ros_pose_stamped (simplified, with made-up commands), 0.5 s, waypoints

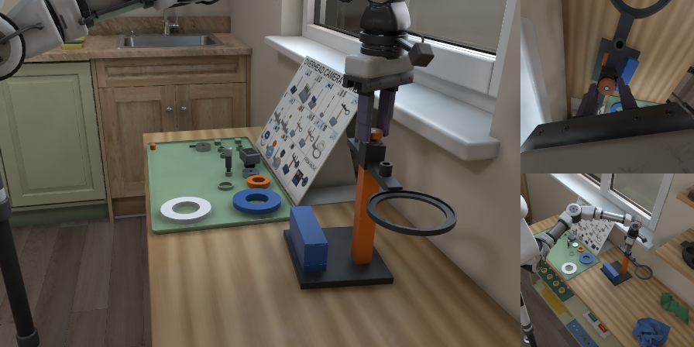R 848 -58 256, 0 1 -100, -82 -58 0, 35. Base. Camera 630 -788 492, 5 92 -39, 100 -5 1
pose: {position: {x: 0.8485, y: -0.0579, z: 0.2563}, orientation: {x: -0.887, y: 0.461, z: 0.001, w: 0.003}}
gripper: {position: 0.0349}
base: {forward: 0.0000, left: 0.0000, turn_left: 0.000}

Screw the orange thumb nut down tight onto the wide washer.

pose: {position: {x: 0.8482, y: -0.0586, z: 0.2566}, orientation: {x: -0.886, y: 0.463, z: 0.001, w: 0.003}}
gripper: {position: 0.0000}
base: {forward: -0.0002, left: 0.0002, turn_left: 0.000}
